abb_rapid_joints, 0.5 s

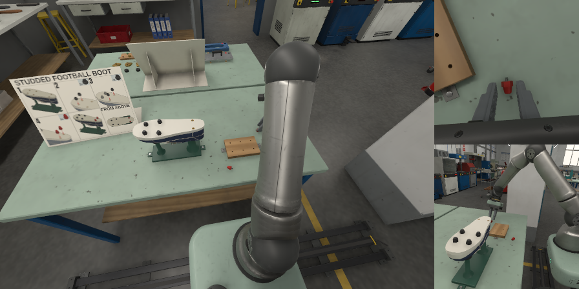R joints 8 36 -25 101 42 58 -127, 533 -164 36, 11 33 -94, 95 -32 0, 26. Torso joints 448. Camera 6 138 631, 60 -10 -79, -16 -99 0
MoveAbsJ [8.4,36.3,-24.7,100.8,41.6,57.8,-127.3], vmax, fine, tool0;
g_MoveTo 25.6;
Set_torso [447.6];

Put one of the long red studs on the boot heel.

MoveAbsJ [9.4,38.3,-23.4,101.1,42.8,55.8,-129.1], vmax, fine, tool0;
